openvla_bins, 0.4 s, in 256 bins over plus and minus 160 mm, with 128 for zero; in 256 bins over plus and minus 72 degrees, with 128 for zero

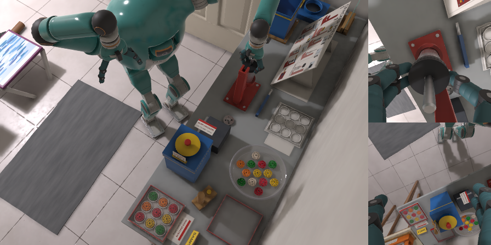R -225 -187 1202, 3 44 90, 82 -52 23, 126, tips 0 -75 146, 12 74 147, -12 74 147. L 293 -250 1499, 3 44 90, 57 73 -38, 51, tips 0 35 145, 12 -34 147, -12 -34 147. Base. Camera 1440, -2 -44 -90

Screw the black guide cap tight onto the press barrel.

128 128 128 128 128 128 255 128 128 128 128 128 128 128 128 128 128 128 128 130 157 189 83 128 135 130 128 122 129 128 123 130 128 128 128
